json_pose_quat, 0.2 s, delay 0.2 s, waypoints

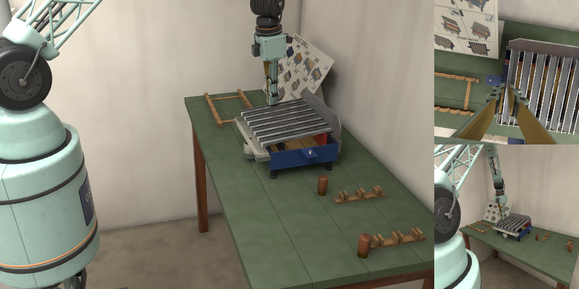R 766 422 168, 8 0 -100, 5 -100 0, 11. Base. Camera 337 -987 795, 13 86 -49, 99 -17 -3
{"arm": {"position": [0.766, 0.422, 0.168], "rotation": [0.001, 0.999, 0.027, 0.042], "gripper": 0.011}, "base": [0.000, 0.000, 0.000]}

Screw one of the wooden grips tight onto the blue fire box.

{"arm": {"position": [0.767, 0.423, 0.177], "rotation": [-0.002, 0.999, 0.027, 0.041]}, "base": [0.000, -0.001, 0.000]}
